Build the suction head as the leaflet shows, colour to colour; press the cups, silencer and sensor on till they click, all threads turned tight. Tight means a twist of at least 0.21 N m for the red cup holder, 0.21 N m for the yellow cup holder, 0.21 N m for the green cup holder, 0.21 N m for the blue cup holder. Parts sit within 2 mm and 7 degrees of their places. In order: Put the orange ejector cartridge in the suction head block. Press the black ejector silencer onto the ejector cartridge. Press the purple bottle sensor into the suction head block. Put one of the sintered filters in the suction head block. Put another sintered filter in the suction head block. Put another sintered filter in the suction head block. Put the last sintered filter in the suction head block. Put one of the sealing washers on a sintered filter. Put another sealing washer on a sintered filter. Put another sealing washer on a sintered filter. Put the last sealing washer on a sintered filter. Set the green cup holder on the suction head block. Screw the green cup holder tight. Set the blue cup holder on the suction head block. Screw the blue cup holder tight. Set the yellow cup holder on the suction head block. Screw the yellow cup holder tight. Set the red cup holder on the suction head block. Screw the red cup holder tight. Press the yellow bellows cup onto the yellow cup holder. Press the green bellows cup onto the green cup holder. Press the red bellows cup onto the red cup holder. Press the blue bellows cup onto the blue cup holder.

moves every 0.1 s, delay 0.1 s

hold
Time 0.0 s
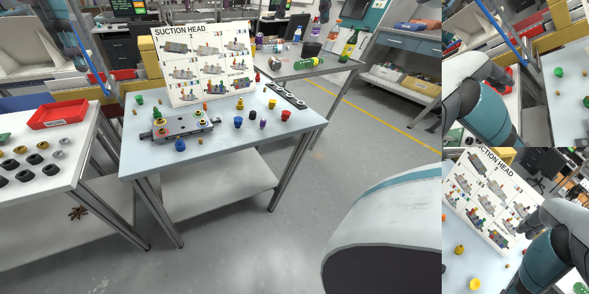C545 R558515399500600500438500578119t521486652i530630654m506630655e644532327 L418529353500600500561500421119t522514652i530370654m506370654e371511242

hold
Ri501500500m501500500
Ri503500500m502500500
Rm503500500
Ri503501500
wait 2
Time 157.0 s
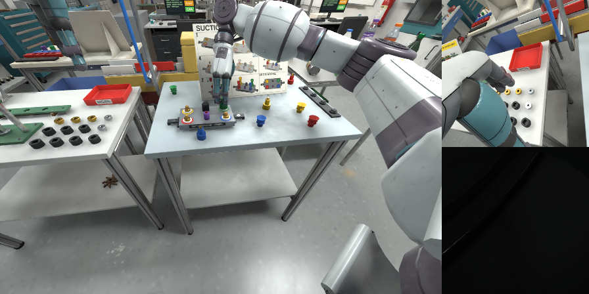C545 R503574390500600500473500404022t521537653i534578655m509579654e597538359 L418529353500600500561500421119t522514652i530370654m506370654e371510242

Ri500494500m500495500
Rm500495500
Rt500503500i500497500m500495500
Rt500503500i500500499
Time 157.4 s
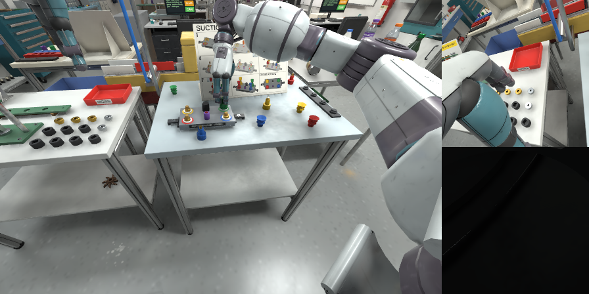C545 R503574390500600500473500404012t521541653i534573655m509573655e597538359 L418529353500600500561500421119t522514652i530370654m506370654e371510242

Rt501500500i500498499m500500499
Rt501510497i499493498m499495497
Rt502520493i498488497m499490495
Rt503523492i497488496m499489495
R500500500500503500500t502518494i498490497m499492497
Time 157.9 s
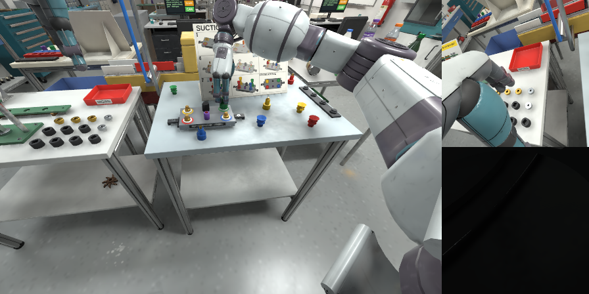C545 R503574390500600500473500404008t521543652i534571654m509571653e597538359 L418529353500600500561500421119t522514652i530370654m506370654e371510242

R500500500500518500500
R501500500501535500500t502517495i498491497m500493498e533497486
R501500499501549500500m500495498
R502500499501555501500t503518494i497490496m500494497
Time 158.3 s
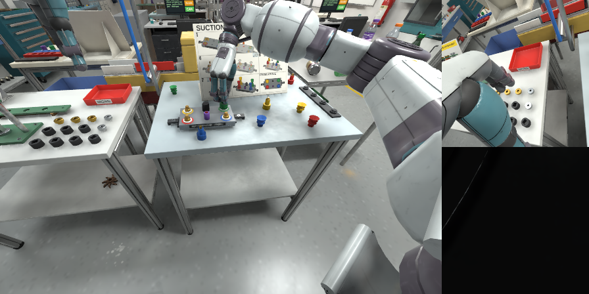C545 R504574390502600500437501422007t521542653i534571655m508570654e607537354 L418529353500600500561500421119t522514652i530370654m506370654e371510242

R502501499501557501500
R501501499501556502500
R501501499501552502500t503517495i498491497e541496472
R501500499501548502500
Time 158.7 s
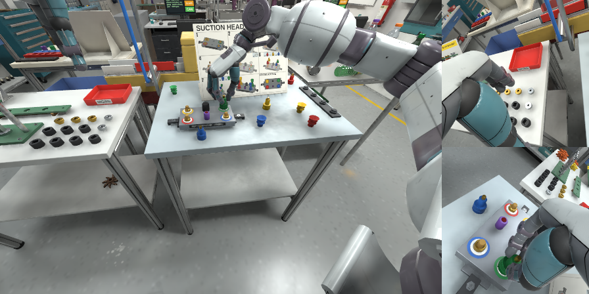C545 R504575390502600500401502487007t520543652i534571654m508570653e625537344 L418529353500600500561500421119t522514652i530370654m506370654e371510242

R501501499501545502500
R500501499501543501500
R500501499501542501500t503515495m500494498
R500501499501542501500
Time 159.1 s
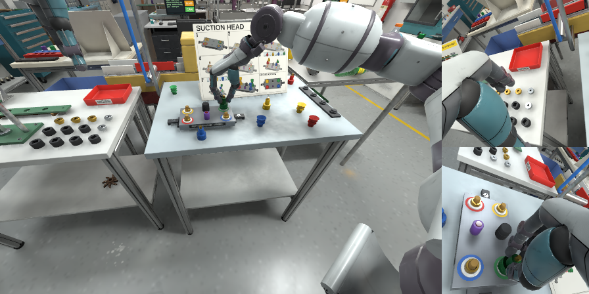C545 R504575389501600500411501546007t520543653i534571655m508571654e632536338 L418529353500600500561500421119t522514652i530370654m506370654e371510242

R500501499501542501500t503514495e497496503
R499501500501543500500
R499501500501545499500
R499501500501548499500
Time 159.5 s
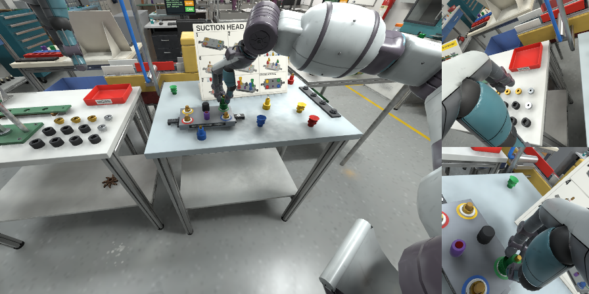C545 R504575389500600500452500588008t520543652i534571655m509571654e629535341 L418529353500600500561500421119t522514652i530370654m506370654e371510242

R499501499501549500500
R499501499500549499500e459495528
R499500500500538499500t504516495
R499500500501521498500
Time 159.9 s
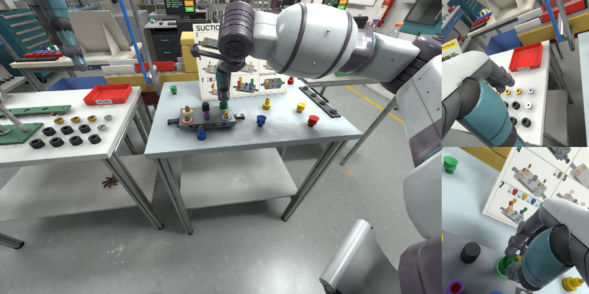C545 R504575389499600500512500599008t520543652i534571655m509571654e615534350 L418529353500600500561500421119t522514652i530370654m506370654e371510242

hold
hold
hold
R500500500499499499500t503510497i499494498m500497498
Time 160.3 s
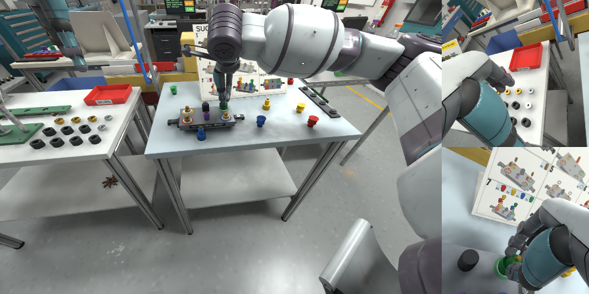C545 R503575389500600501518499598007t520543652i534571655m509570654e613535352 L418529353500600500561500421119t522514652i530370654m506370654e371510242

R500500500499498500500t501503499i499498499m500499499
R500500500500496500500t500499500i500501500m500501500
R500500500500495500500
R500500500500493500500t500499500i500501500m500501500
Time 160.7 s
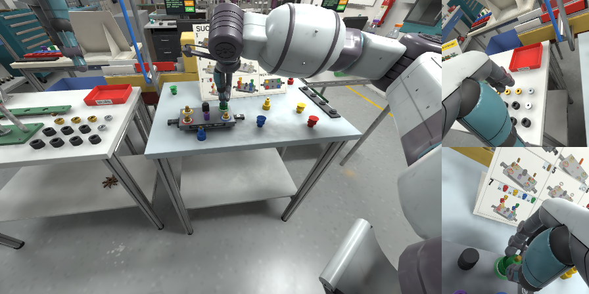C545 R503575389501600500514499599011t520541652i534573655m508571654e614535351 L418529353500600500561500421119t522514652i530370654m506370654e371510242

R500501500500488500500m500502500
R501501500500476500500t500497500i500503500m500504500
R501500500499464500500t500495500i499507499m500508500
R502499500499456501500t501495501i499507500m500508501
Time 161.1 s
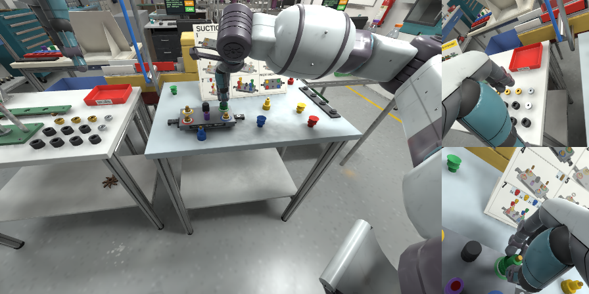C545 R504576389502600500484500599017t520538652i534576655m508576654e621535346 L418529353500600500561500421119t522514652i530370654m506370654e371510242

R502499500499453501500t501498501i500504500m501504501
R501500501500453501500
R500500501500455501500
R500500501499457502500m500499500
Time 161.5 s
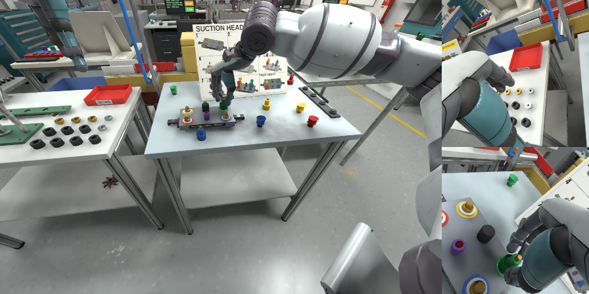C545 R504576389502600501428501569023t521536653i534580655m509580655e631536339 L418529353500600500561500421119t522514652i530370654m506370654e370510242

R501499502498457502500
R501500502498457501500
R500500501499457501500e489499510
R499500501499457500500
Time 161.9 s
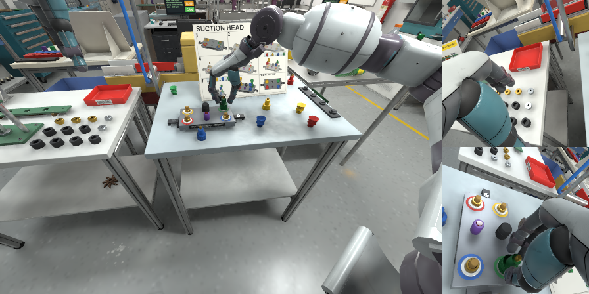C545 R504575389501600501402501518023t521536653i534580655m509579655e630537340 L418529353500600500561500421119t522514652i530370654m506370654e370510242

R499500501499455500500
R499500501498451499500
R500501501498447499500e458502528
R499500501498445499500
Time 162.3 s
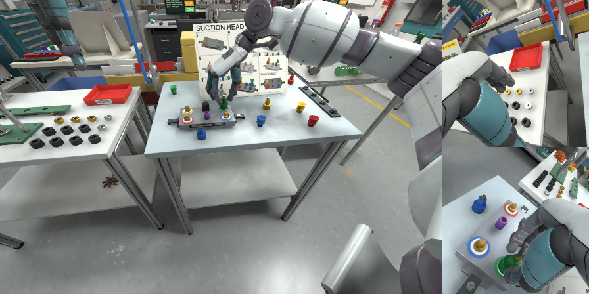C545 R504575390500600501411501453023t521536653i534580655m509579655e619537348 L418529353500600500561500421119t522514652i530370654m506370654e371510242

R498500500499445499500e448500529
R498500500499448498500
R499500500499454498500
R499499500499471498500
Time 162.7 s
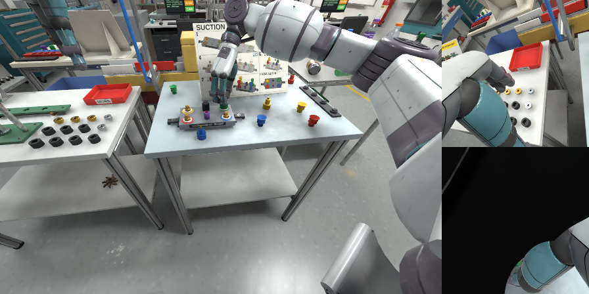C545 R504574390499600501463500407023t521536653i534580655m509579655e601537357 L418528353500600500561500421119t522514652i530370654m506370654e371510242

hold
R500499500500498498500
R501500499
hold
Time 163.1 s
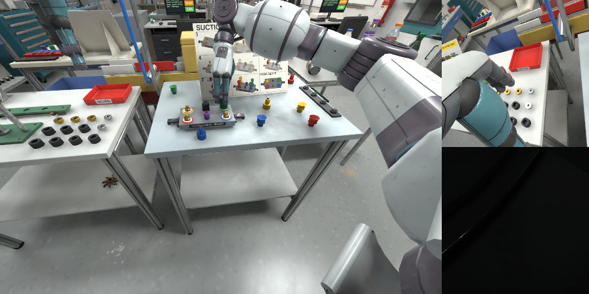C545 R503574390500600500473500404023t521536653i534580655m509579655e597538359 L418528353500600500561500421119t522514652i530370654m506370654e371510242

Rt500504500i500497500m500496500
Rt500506500i500495500m500495500
Rm500495500
Rt500505500i500495500m500495500
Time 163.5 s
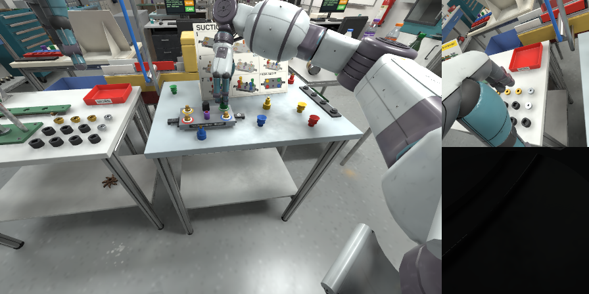C545 R504574390501600500473500404014t521540654i534576655m509575655e597538359 L418528353500600500561500421119t522514652i530370654m506370654e371510242

Rt500501500i500497500m500499500
Rt501510497i499496499m499496498
Rt502519493i498494497m499492496
Rt502520493i498493497
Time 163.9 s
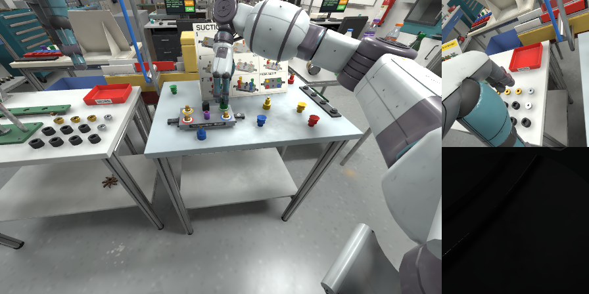C545 R504574390501600500473500404009t521543653i533572654m509572654e597538359 L418528353500600500561500421119t522514652i530370654m506370654e371510242

R500500499500510500500t502520493m500492496e508496497
R500500499500527500500t503521492i499492497m500491496
R500500499501543500500t503522492i499491497
R501500499501552501500m499491496e551499475
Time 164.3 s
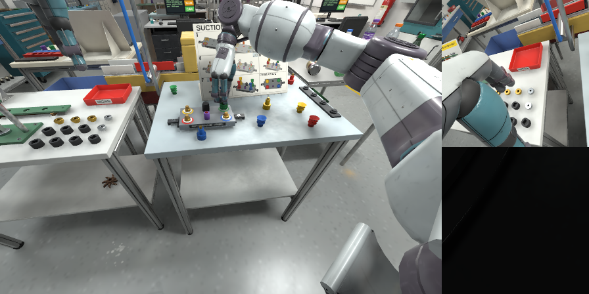C545 R504575390502600500444501417008t521544653i534572654m509572654e605537356 L418529353500600500561500421119t522514652i530370654m506370654e371510242

R501500499501556501500i498492497
R501500498501557502500
R500500499501555502500t502521493
R500500499501550502500
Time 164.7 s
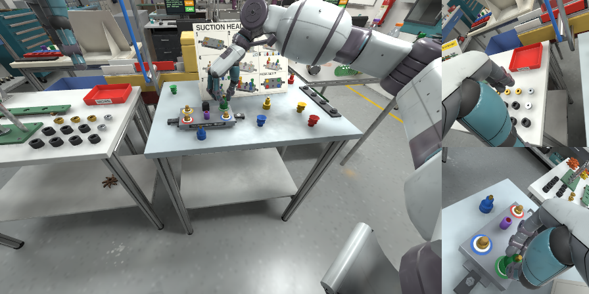C545 R504575390502600500402502478008t521544653i533572654m509572654e623536345 L418528353500600500561500421119t522514652i530370654m506370654e371510242

R500500499501547502500
R500500499501544502500
R499500499501543502500e516496488
R499500500501542501500t502519493
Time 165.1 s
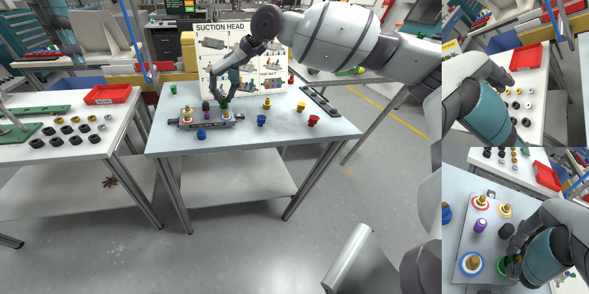C545 R504575389501600499408501539007t521544653i533572654m509572654e632536338 L418528353500600500561500421119t522514652i530370654m506370654e371510242

R499500500501542501500
R499500500501543500500
R499500500501544500500
R499500500501547500500e476496519
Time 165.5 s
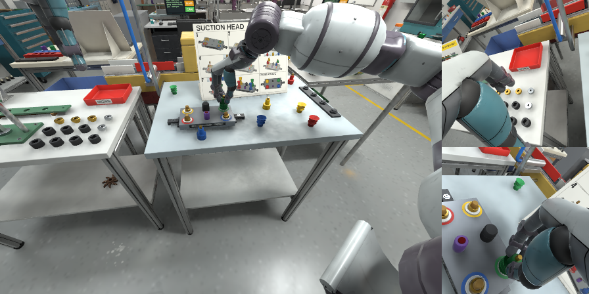C545 R504575389500600499445501584008t521544653i533572654m509572654e630535340 L418529353500600500561500421119t522514652i530370654m506370654e371510242

R499500500501549500500
R499500500501549499500
R499500500501545498500
R500500500501529498500
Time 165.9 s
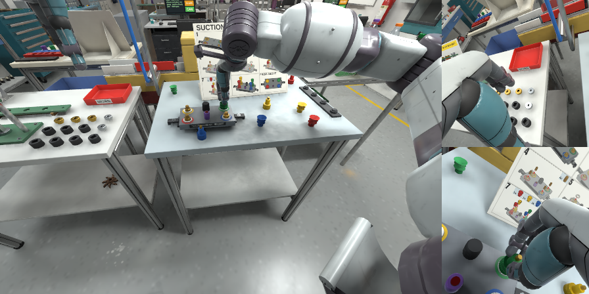C545 R504575389499600500507500600007t519544652i534572653m509573654e617534349 L418528353500600500561500421119t522514652i530370654m506370654e371510242

R500500501501513498500
R501500501500503499500
hold
hold
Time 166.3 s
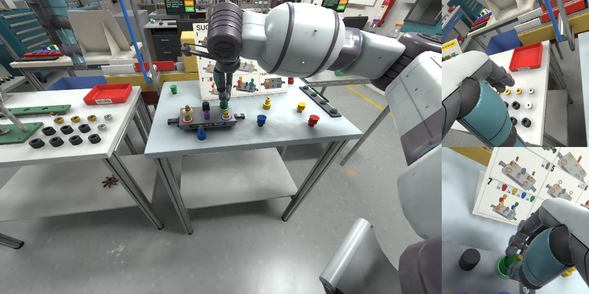C545 R503575389500600500518500598007t518544652i534571653m508573654e613534352 L418528353500600500561500421119t522514652i530370654m506370654e371510242

R501500500500499499500t503510497i499497499m500495498
R502500500500498500500t500501500i500501500m500499500
R502500501500497500500t500499500m500501500
R502500501499496500500i500501500
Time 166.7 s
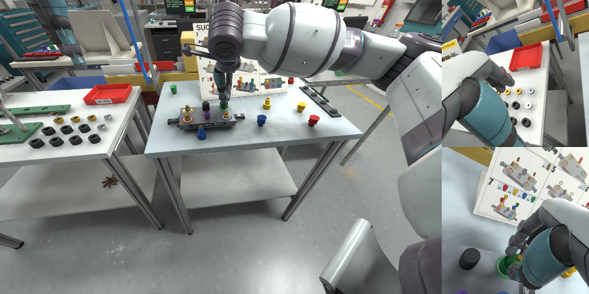C545 R504575389500600501516499599010t518543653i534573654m509574654e614534351 L418528353500600500561500421119t522514652i530370654m506370654e371510242

R501500500499493499500t500500499m500501500
R500500500500488500500t500500499i500501500m500502500
R501500500500477500500t500496500i500505500m500505500e523499486
R502500500499465500500t502490500i500511500m500509500
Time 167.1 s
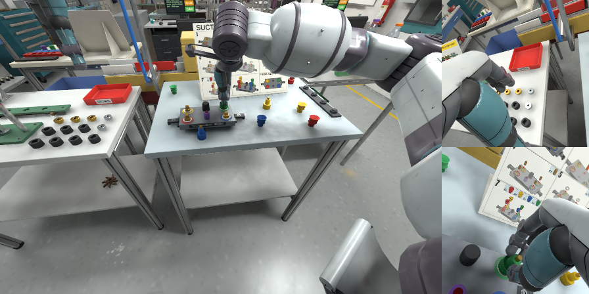C545 R504575389501600500499500600014t518541652i534575654m509576654e618534348 L418528353500600500561500421119t522514652i530370654m506370654e371510242

R502500500499456500500t503486500i500513500m500511500
R501500500499452501500t502489501i500511501m500510501
R501500501499453501500t501494501i500505501m500506500
R501499502500455502500
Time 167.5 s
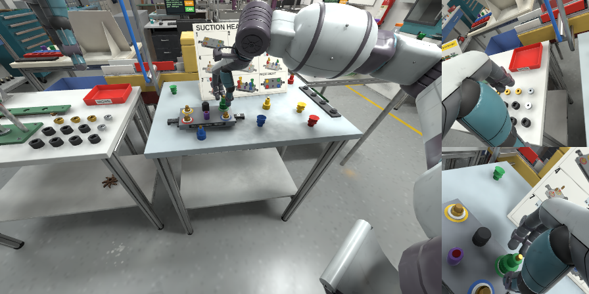C545 R504575389502600500441501581041t520527653i534588654m509588655e630535340 L418528353500600500561500421119t522514652i530370654m506370654e371510242

R500500501499456502500t501500500
R501500501499457501500e505498497
R500500501499458501500
R500499502499458501500
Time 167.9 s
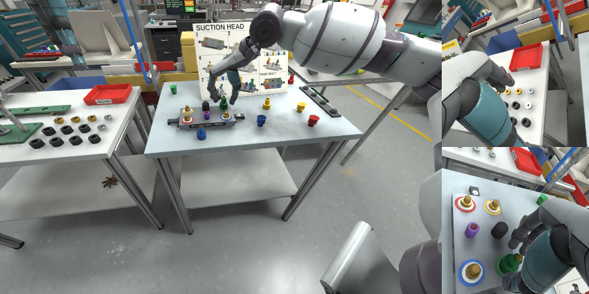C545 R504575389502600501406501534041t521528653i534588655m509589654e632535338 L418529353500600500561500421119t522514652i530370654m506370654e371510242

R499501501499461501500
R499505501499474501500
R499510501
R500513500499497500500
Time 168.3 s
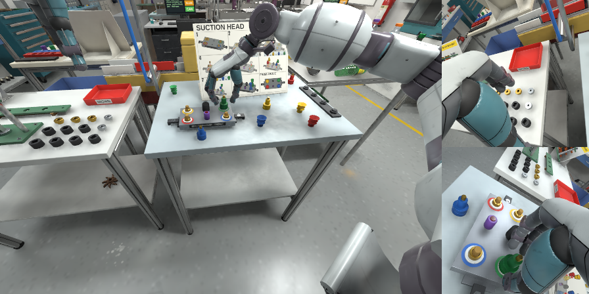C545 R504577389500600501400500498041t521528653i534588655m509589654e628536341 L418529353500600500561500421119t522514652i530370654m506370654e371510242

R500512500
R499507500
R499503500
hold
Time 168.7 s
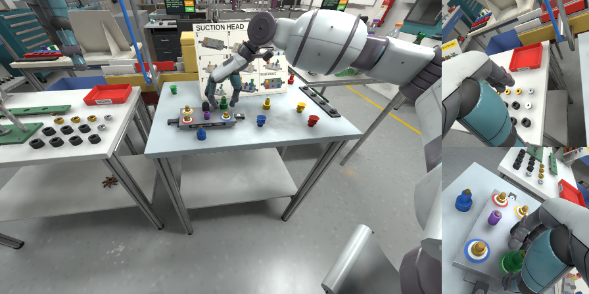C545 R504580389501600500400501497041t521528653i534588655m509589654e628537341 L418529353500600500561500421119t522514652i530370654m506370654e371510242

hold
Rt500502500i500498500m501499500
Rt500505500i500495500m501496500
Ri500495500
Rt500504500i500495500m500495500
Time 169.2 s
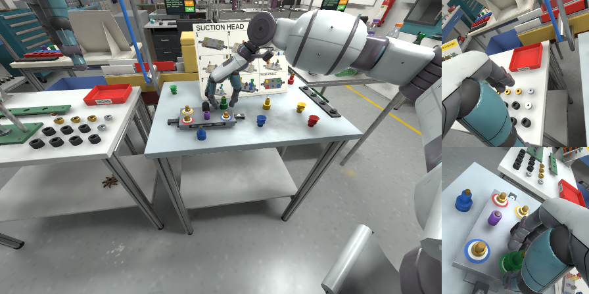C545 R504580389500600500400500497033t521531653i534584655m509586654e628537341 L418529353500600500561500421119t522514652i530370654m506370654e371510242

Rt500504500i500495500m500495500
Ri500495500m500495500
Rt499500500i500494500m500495500
Rt500498500i500499500m500495500
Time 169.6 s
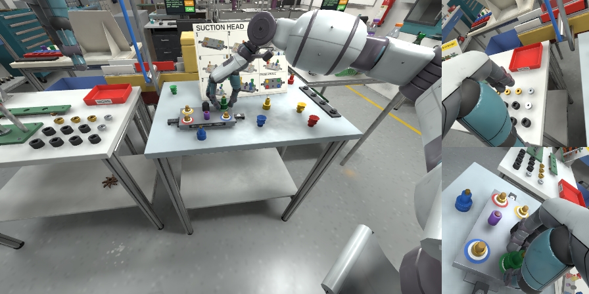C545 R504580389500600500400500497026t521533653i534580655m509580655e628537341 L418529353500600500561500421119t522514652i530370654m506370654e371510242

Rt500507499i499496499m499498499
Rt502521495i498491497m499493497
Rt503531490i498486495m499489494
Rt502523493i498489496m500491496
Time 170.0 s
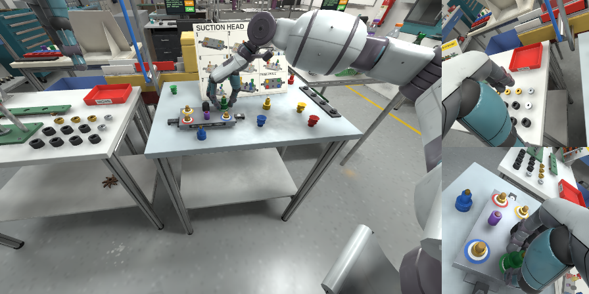C545 R504580389500600500400500497022t521536653i534578655m509579654e628537341 L418529353500600500561500421119t522514652i530370654m506370654e371510242

R500500501500502500500t503525492i498486496m499488496
R500500501500510500500t503528491i497485496m499486495
R500500501500519500500t504531489i497483495m499485494
R500500501501524500500t504533488i497483494m499484493
